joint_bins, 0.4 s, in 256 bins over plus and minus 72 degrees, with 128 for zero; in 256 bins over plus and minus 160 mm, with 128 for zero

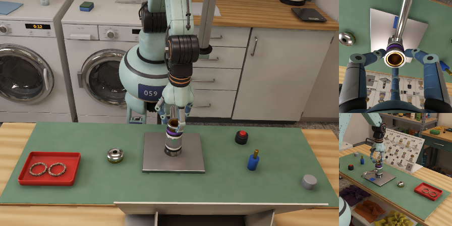R joints -9 19 110 -2 44 -62, 434 66 148, 0 -1 -100, 30 95 -1, 48, tips 0 -32 146, 27 16 146, -28 16 147. Torso joints 280. Base. Camera 1176 -7 764, -79 5 -62, 3 100 5

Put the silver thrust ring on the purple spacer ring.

128 130 129 128 125 105 60 128 128 128 128 128 128 128 128 128 128 128 128 128
